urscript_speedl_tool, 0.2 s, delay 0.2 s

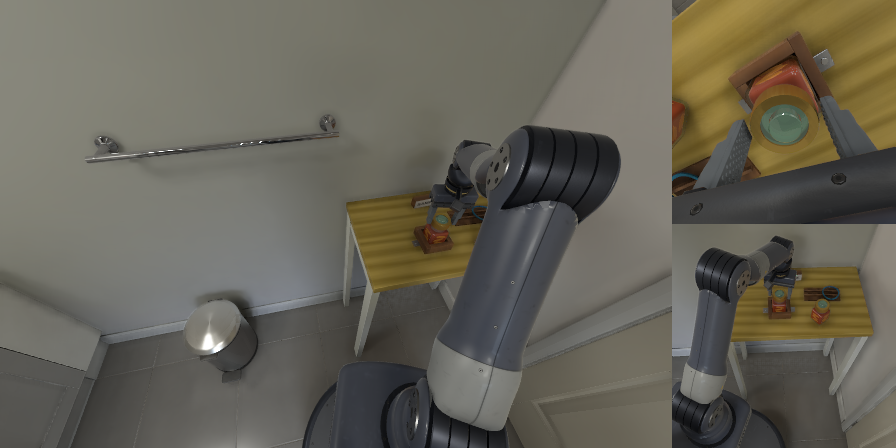R 322 568 512, 0 100 0, -100 0 5, 64. Base. Camera 675, 0 75 66, 100 0 0

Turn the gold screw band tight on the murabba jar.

speedl(in_tool([0.000, 0.002, -0.002, 0.01, 0.00, -1.80]), a=5)
rq_move(107)
set_base([0.000, 0.000, 0.00])
